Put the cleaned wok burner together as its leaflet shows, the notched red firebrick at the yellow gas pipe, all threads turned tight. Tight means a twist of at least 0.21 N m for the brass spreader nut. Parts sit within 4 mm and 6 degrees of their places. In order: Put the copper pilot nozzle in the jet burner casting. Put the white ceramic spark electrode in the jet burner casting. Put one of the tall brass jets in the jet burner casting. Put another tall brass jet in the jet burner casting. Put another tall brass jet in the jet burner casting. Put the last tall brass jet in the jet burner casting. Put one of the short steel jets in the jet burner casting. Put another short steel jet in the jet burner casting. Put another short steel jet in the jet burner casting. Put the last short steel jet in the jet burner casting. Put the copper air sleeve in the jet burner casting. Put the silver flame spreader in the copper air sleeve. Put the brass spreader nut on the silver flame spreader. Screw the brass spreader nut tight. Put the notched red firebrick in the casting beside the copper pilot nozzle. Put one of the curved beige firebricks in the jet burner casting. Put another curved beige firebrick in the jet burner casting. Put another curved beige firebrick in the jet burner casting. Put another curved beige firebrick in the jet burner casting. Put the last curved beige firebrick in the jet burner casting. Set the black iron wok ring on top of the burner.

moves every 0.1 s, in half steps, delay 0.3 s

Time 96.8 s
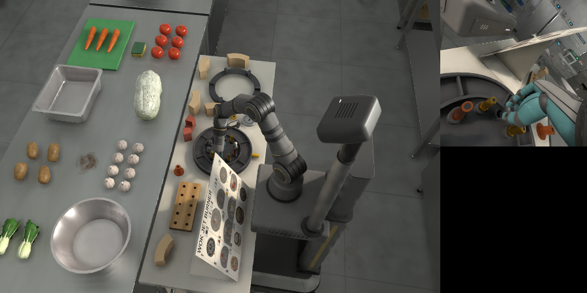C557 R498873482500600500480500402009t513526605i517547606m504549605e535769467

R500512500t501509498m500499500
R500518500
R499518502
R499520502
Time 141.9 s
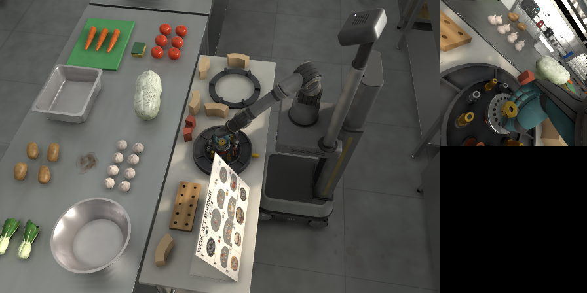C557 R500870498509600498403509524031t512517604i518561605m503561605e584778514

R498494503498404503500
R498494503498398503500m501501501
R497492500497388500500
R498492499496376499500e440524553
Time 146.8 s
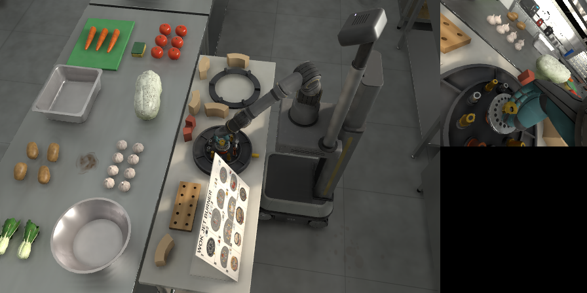C557 R500869498508600494416510554020t513523604i518556605m503555605e583781508

R502498504501658498500t501519493i500489496
R503498502501658498500t501517495i500490497m500496499
R503498502501656498500t502516495i499491497
R503498502501638498500t503518495i499490497m500495498
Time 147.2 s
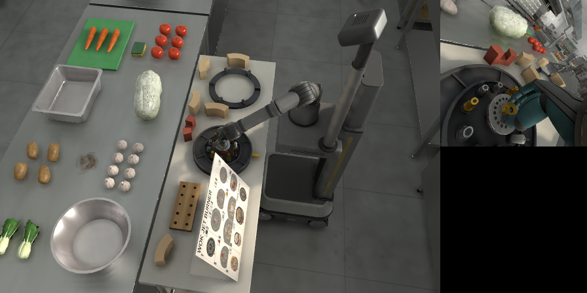C557 R500869498502600492476508597021t512522604i518555605m503555605e577791499

R503498502501594498500t503517495
R503498502500550497500
hold
Rt503519494i499488496m501494498
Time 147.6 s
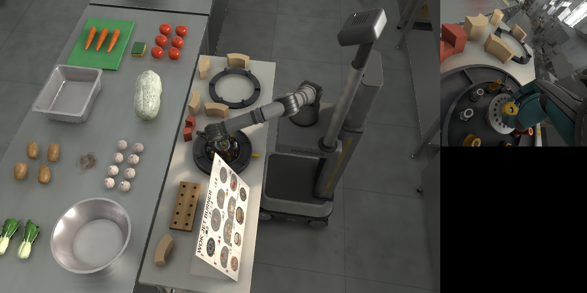C557 R500869498495600493557508582021t511522604i518555605m503556605e564803497

Rt502521493i499487496
Rt502518495i499489497m501495499
Rt501508498i499496499m500498499
R500498503500494500500t500499500i500501500m499500500
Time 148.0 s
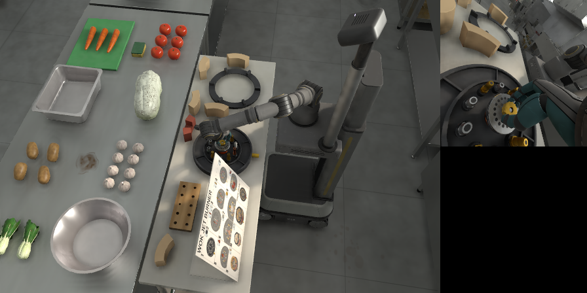C557 R500870498494600495574508567021t512522604i518555605m503555605e560806499

R499498502500460500500t500499500i500501500m499501500
R499498502500414500500t500499500i500502500m500502500
R497498500500374500500t500499500i500502500m500503500
R497498500500352500500t500496500i500505500m500505500
R497498500500342500500
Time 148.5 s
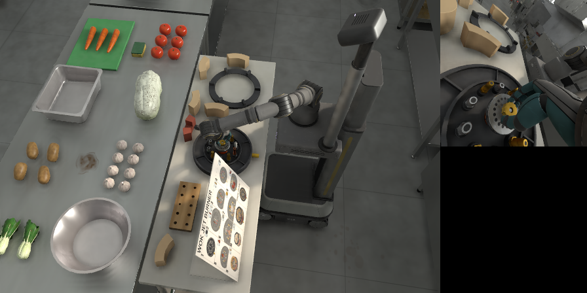C557 R500869498495600494571508570024t512520604i518556605m503556605e560805499

R500498500500340500500
R501498498502338501500t501499500i499501500
R502498497502340501500t501500500
R501500496502340501500
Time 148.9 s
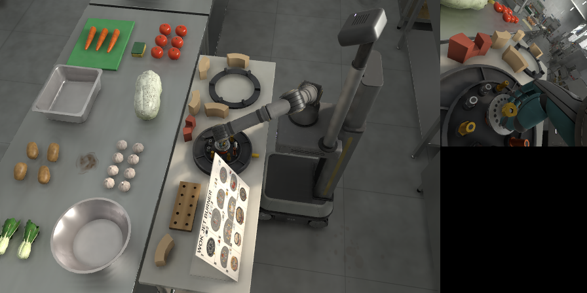C557 R499869498500600491507509599031t512517604i518561605m503561605e572796497

R502500497500340500500
R502500497500352500500
R504500498499366502500
R501498498499380502500
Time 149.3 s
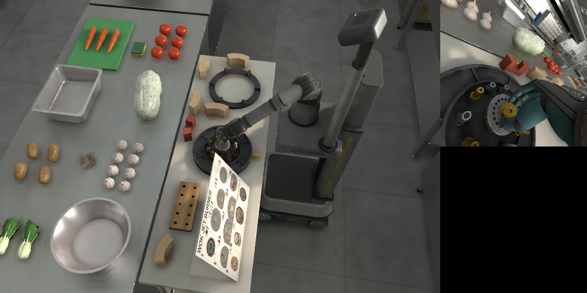C557 R500869498506600494428508569033t513516604i518562605m503562605e583782507

R500496500499392502500
R499494502499400502500
R498496503499404502500i501501500
R498496503497400500500
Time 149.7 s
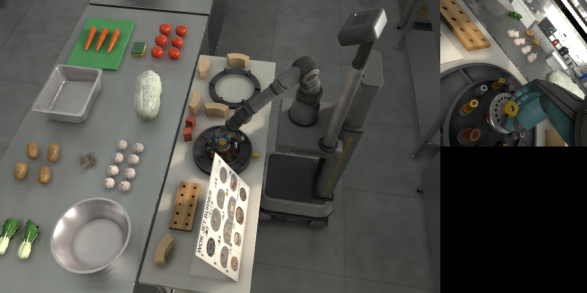C557 R501870497510600501401510492033t513516604i517562605m503562605e581775526

R497494500497388500500
R498494499496376499500e440524558
R500494497493362500500
R498494499494352498500i499500500
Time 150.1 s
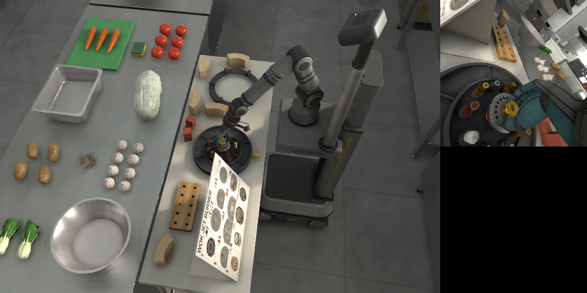C557 R501870498508599506415510448033t513516604i518562605m503562605e576774534

R500496500494344498500
R499498504495342497500
R501498506497342498500
R500500507497342498500
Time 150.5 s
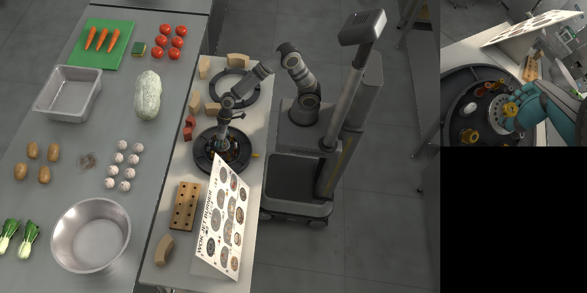C557 R501869497501600510480510402033t513516604i518562605m503562605e563781544

R500500507498342499500
R500500507500342497500e439578444
R500500507501342498500
R499498504501354498500
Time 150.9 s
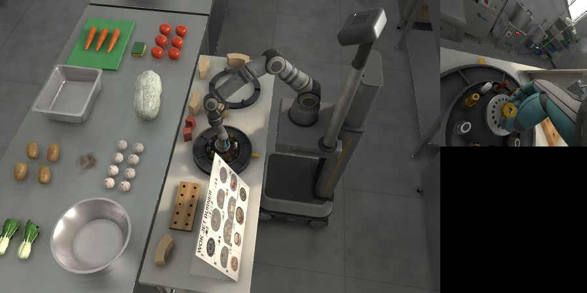C557 R500869498494600506562508422033t513516604i517562605m503562605e549793543

R500498503501396498500
hold
R500498503503476500500
hold
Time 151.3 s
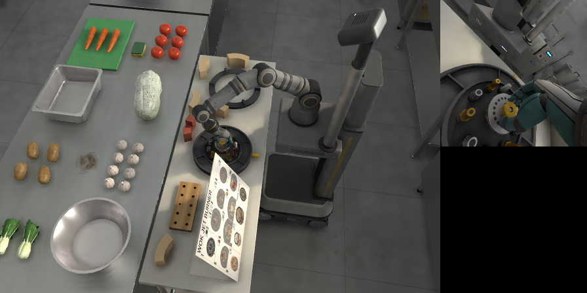C557 R500869498492600500599508486033t513516604i517562605m503562605e544801536

hold
Rm501499500
R500500500500502500500t500505500i500495500m501495500
hold
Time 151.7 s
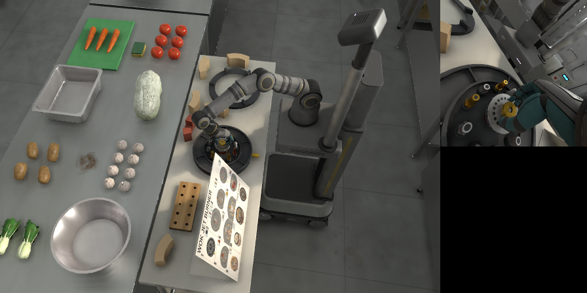C557 R500869498492600499599508511033t513516604i517562605m503562605e543803532

Rt500505500i500495500m500495500
R500498503500510500500t500504500i500495500m500496500
R500498503500548500500t500507498i500495499m500498499
R502500501500594500500t502524492i500486495m500493497
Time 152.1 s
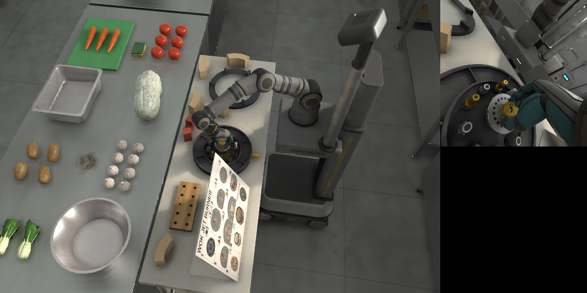C557 R500869498492600499599508511027t513519604i517559605m504558605e543803532

R500500500500630500500t505537483i499477490m500488494
R501498498498648499500t505534484i499479491
R500498497498656499500t504532486i500480492
R498496496497658500500m501489496
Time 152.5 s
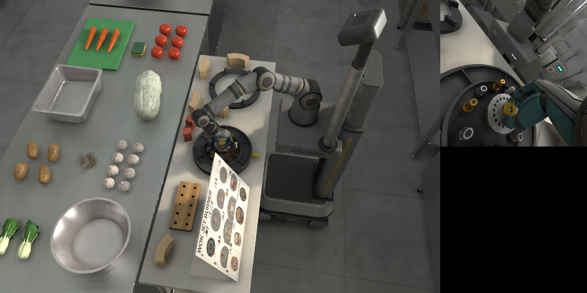C557 R500869498492600501599508491022t512522604i518556605m504556605e544802535

R497496498500660500500t500532485i502479492
R497498498500660500500t500531487i502480493m501490497
R497498500500660500500t499528489i502483494m501492497
R497498500499656502500t498524491i501486495m500493497
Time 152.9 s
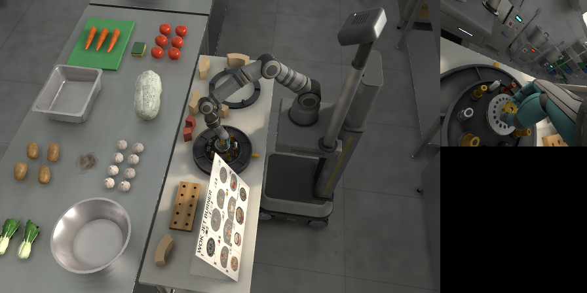C557 R501870498495600507561508421020t516523604i515555604m503554604e550792543

R496498502499648502500t498520493i500490497m500494498
R498498503500638503500t500516495i499493498m500495498
R497498505502626501500t502513497i499494499m501496499
R495498504499614502500t503512497
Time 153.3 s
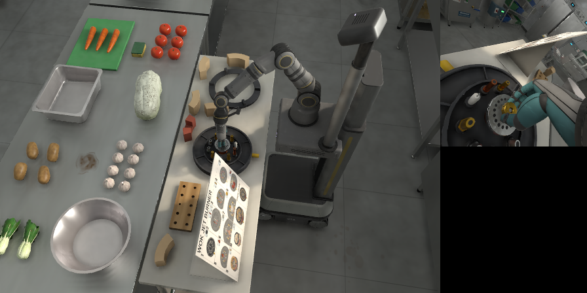C557 R500870497502600508478509403020t513522604i518554605m503555605e564780544

R496500502499604502500t503516496i499489497m501492498
R499500502499600502500t503518494i499487496m500491497
R499500502499602502500m500492497
R498498503502606501500i498489496
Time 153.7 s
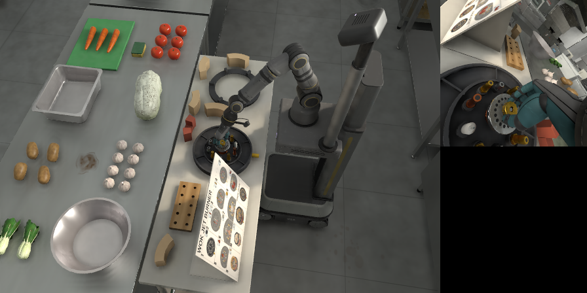C557 R500870498508600505415509448021t511523604i519556605m504557605e577774534

R497498505503614502500e529524403
R497498505503628502500t504518494i498487496m501491497
R497498508505644503500t504521493i499485495m501490497
R498496506506654502500t504524491i499484495
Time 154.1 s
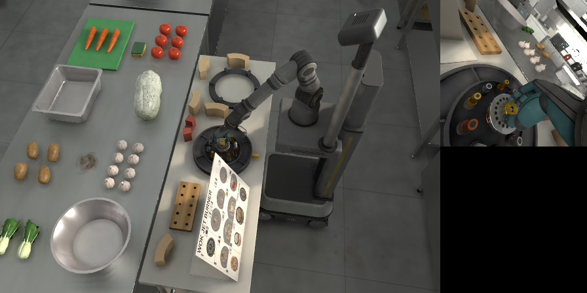C557 R500870497510600499400510501020t511523604i518556605m503556605e582775522

R500498507504658501500
R501498506503658500500t502523491i499486495m500493497
R502498504502658501500t502521493i499488496
R502498504501658498500t502519494i499490497m500494498
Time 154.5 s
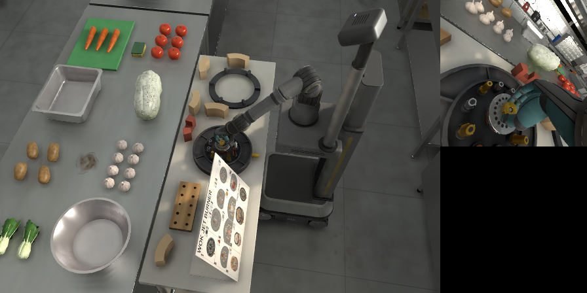C557 R500870498507600494422509562020t513522604i518555605m503555605e583781509

R503498502501658498500t503518495i499491497m501495498
R503500502500658497500t503517495
R503500502500640497500t503516496i499492498
R503498502500596497500t503515496
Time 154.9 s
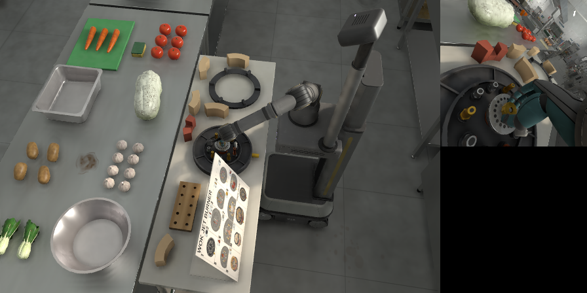C557 R500869498498600492508508599021t512522604i518555605m503555605e570797497

Rt503517495i499490497
hold
hold
hold
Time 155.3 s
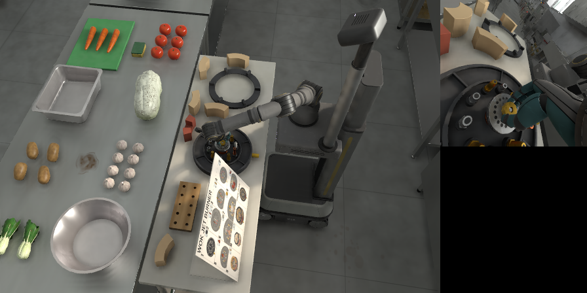C557 R500870498494600494568508573021t512522604i518555605m504556605e561804499

Rt502514496i499492497m500495498
R500498503500492500500t501506499i499497499m500498499
R500498503500450500500t500499500i500501500m500501500
R499498502500404500500t500499500i500501500
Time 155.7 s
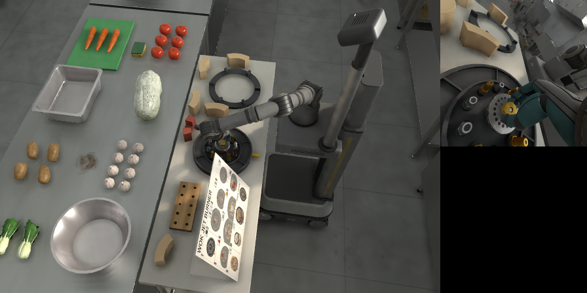C557 R500870498494600495574508567021t513522604i518555605m504555605e560805499

R500498500500366500500t500499500i500502500m500502500e580446481
R500498500500348500500t499498500i500502500m500503500
R499498502501340498500t499496500i500504500m500505500
R499498502503338500500i500504500
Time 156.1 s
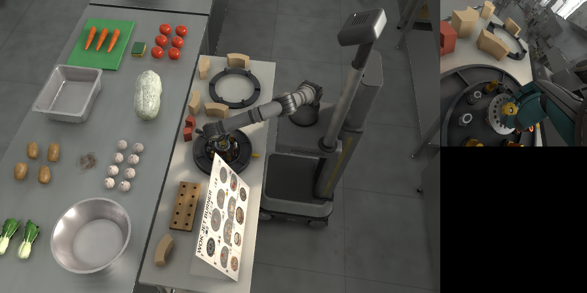C557 R500870498496600492542509590025t513519605i518557605m503557605e566801497

R500500500503336500500t500498500
R501500498500336500500
R502502497500336500500
R502500497500340500500
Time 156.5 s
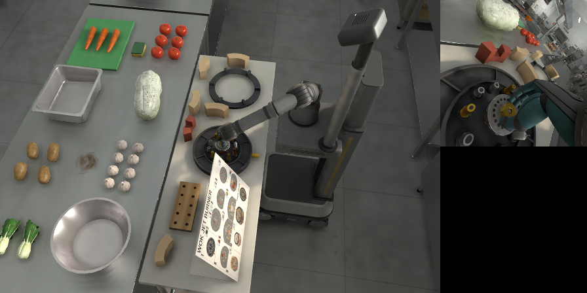C557 R500869499504600493459508591033t513516605i518561605m503562605e579788501

R502500497499354502500
R501498498497374500500t500501500
R498498499497388500500
R498496499499398502500
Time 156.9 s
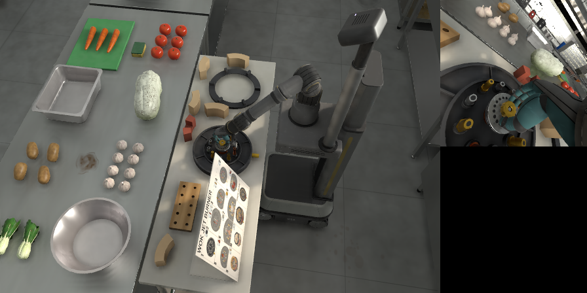C557 R500870498509600498407509536033t513516605i518562605m503562605e583779512

R497496500498402503500
R499496502498406503500i500501501
R499496502497402500500
R498496499497386500500
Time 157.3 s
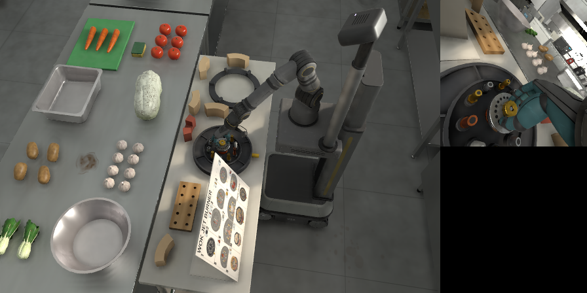C557 R500870498509600503404510475032t513517605i518562605m503562605e580774527

R497496498496370499500
R498496496496354499500
R498496499494346498500e412554538
R500498500494340498500i500500499
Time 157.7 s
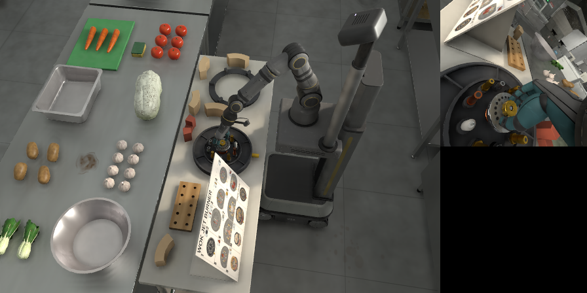C557 R500870498506599508432510427033t513517605i518562606m503562605e574775538

R500498503497338498500
R501500506497338498500
R501500506500350497500
R501500506500394497500
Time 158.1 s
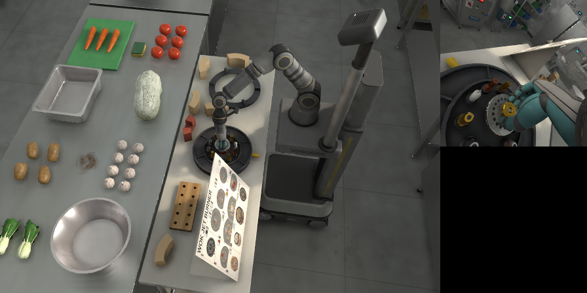C557 R500869497498600508520508402033t513517605i518562605m503562605e557785545

R501500506501442498500
hold
hold
hold
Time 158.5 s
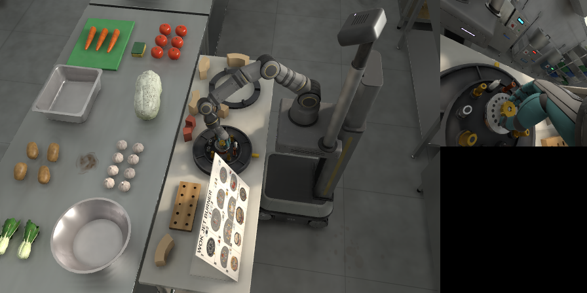C557 R500869498494600505576508435033t513517605i518562605m503562605e547795542

Rt500501500i500501500
Rt500506500i500495500m500494500
Ri500489500m500490500
Rt500505500m500495500
R500498500500510500500t500500499i500498500m500497500
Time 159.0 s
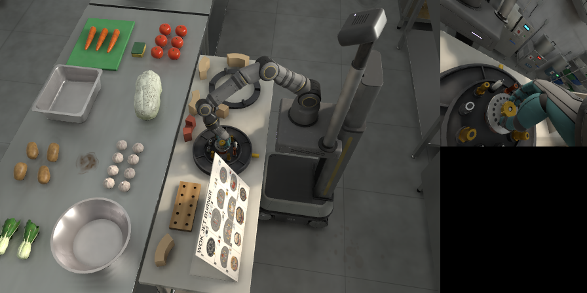C557 R500870498494600505578508438032t513517605i518562605m503562605e547796542

R499500502500550500500t501517495i499493497m500496498
R498500503500596500500t503533487i499483493m500490496
R498498503500632500500t505542478i499474488m501487493
R499498502500652500500m501487494
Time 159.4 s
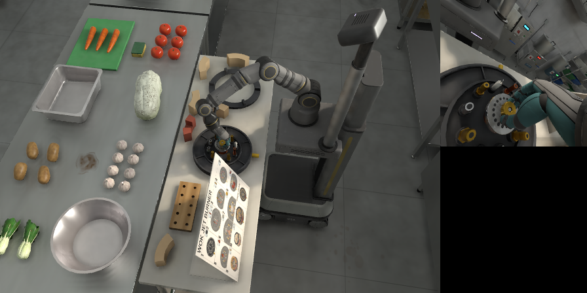C557 R500869498494600505576508436024t513520605i518556606m503556606e548795543

R499498502500658500500i499474488m501486494
R499498504500660500500t506540478
R499498504499656502500
R501500506500652503500
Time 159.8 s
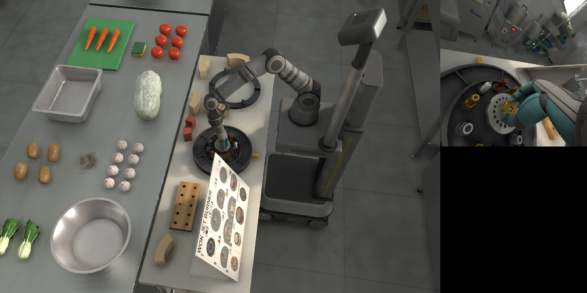C557 R500870498498600508528508404019t513523604i518556605m503554605e555787546

R501500506500636503500t506538480i499475489
R502498504499618502500
R502498504499602502500t505536481m501486494
R503500502500594500500t505535482i498475489
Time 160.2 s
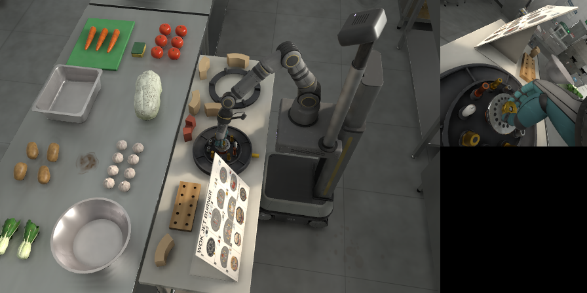C557 R500870498506600507437509423019t512524604i518556605m503555605e573775539

R504500501500594500500
R503500502502598501500t506534483i498475490m501486494
R503498502503604502500i500474489
R502498501504620501500t506535482e522530400
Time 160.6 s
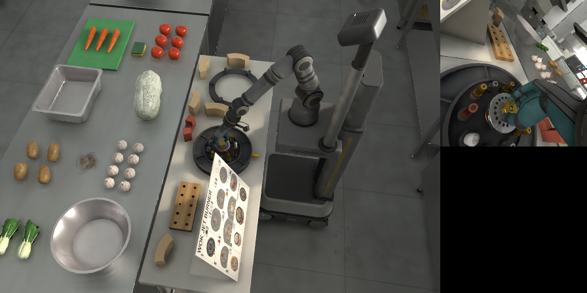C557 R500870498508600502407509464019t512524604i519556605m503555605e578774532

R500498500504638501500
R500498500504652501500
R500498500506658502500t505534483
R500498500504662501500
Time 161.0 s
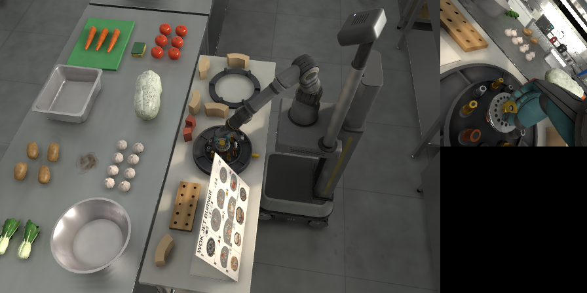C557 R500870498509600496405510528019t513525604i519557605m502555605e583777516

R500498500503662500500
R498498499501660498500
R498498499501660498500
R498498499501660498500t506534484i498476490
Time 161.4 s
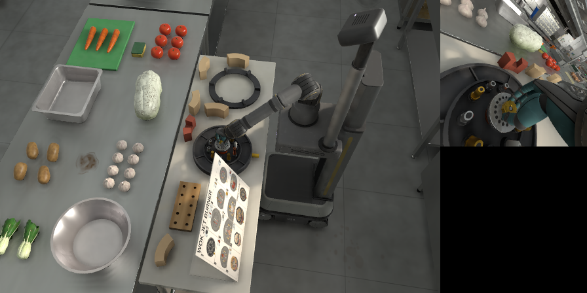C557 R500870498503600492460508591019t513524604i518556605m502555605e578789501

R500498500501648498500
R500498500500606497500t509532485
Rt511529486i490480491
Rt514525489i489482492m501487495
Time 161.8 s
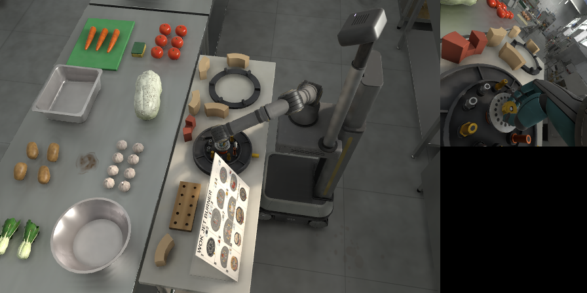C557 R500870497496600493535508593018t509525604i521555605m503556605e567800497

R499498502500508500500t516522491i490483492
Rt517522491i492483492m502488495
Rt517521492i493483493
R499498502t515523491i495480492m502489496
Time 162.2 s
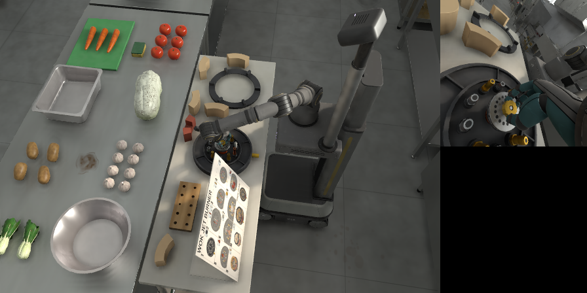C557 R500870497494600495573507568015t505527603i525553605m502556605e559806499

Rt512525489i498477491
Rt506513496i498489497m500496498
Rt499500500i501500500m500501500
R495498504499470502500t499499500i500501500m500501500
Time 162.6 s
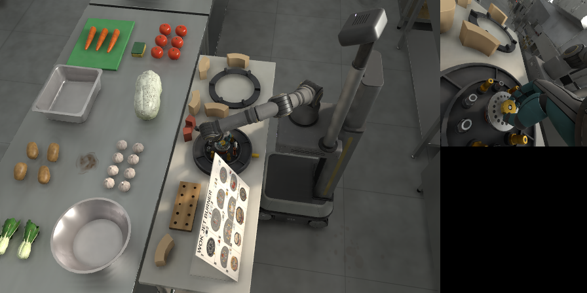C557 R500870497495600495573507567019t511525604i518558605m503554605e559806499

R497498505498426499500t500498500i500501500m500501500
R498498503498384499500t501498500i500501500m500501500
R500498503500360500500t501497500i500502500m500502500
R502498501500378500500t502492500i500507500m500506499
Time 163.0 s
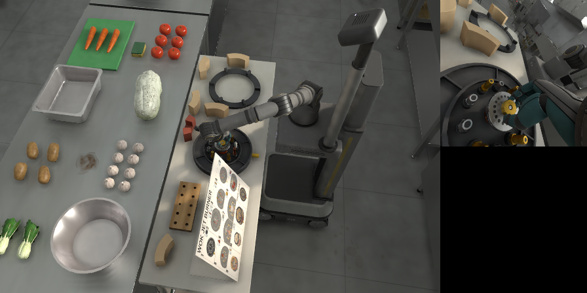C557 R500870497495600494569508572023t509523604i519560606m503557605e561804499

R503498500502420501500t502494500i499505500m501507499
Ri499501500m501504500
Rt501499500i499497499m501500500
hold
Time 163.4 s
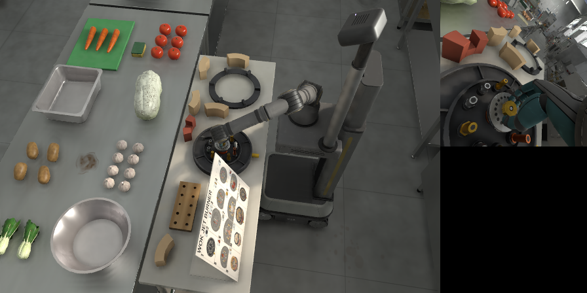C557 R500870497499600491510509599032t511518604i519564606m503561605e572795498

Rt501500500i500498500m500499500
Rt501503500i500498500m500497500
Rt501504500i500496500m500496500
Ri500496500m500495500
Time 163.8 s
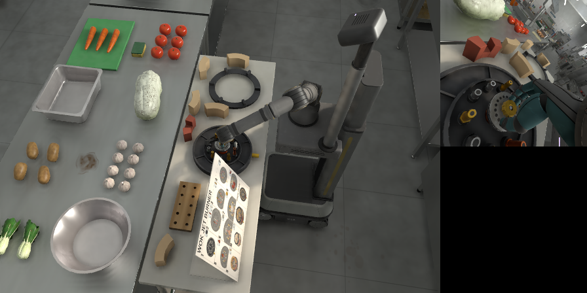C557 R500870497500600492499508600034t512516604i518563605m504563605e573794498

R499500502500502500500t500504500i500498500m500496500
Ri500501500m500495500
Rt500503500m499500500
R499500502498506499500t500503500m500501500
R499500502498520499500t500503500
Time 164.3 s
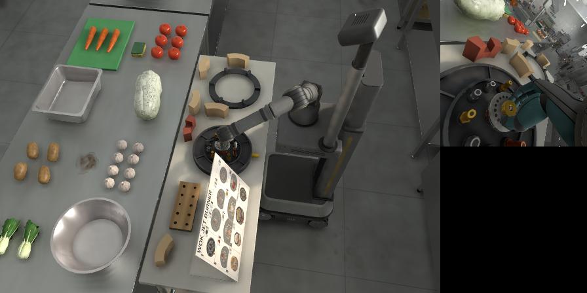C557 R500870497500600492500508600027t513520604i518560605m504559605e573794498

R499500502500538500500t500503500
R499500502500560500500t500501500
R499498502500576500500t502514496i499490498m500494498
R498498503500586500500t503524491i499483496m500490497
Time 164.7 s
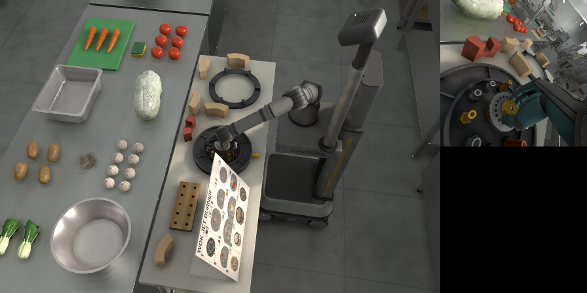C557 R500870497500600492506508600025t513523604i518562605m504560606e571796498

R498498503500586500500t504528488i499480494m500488496
R498498503500580500500t504526488i499482494
R500498503498568499500t507530485i499480493m500488495
R502500501498546499500t510533483i498479492m501486495
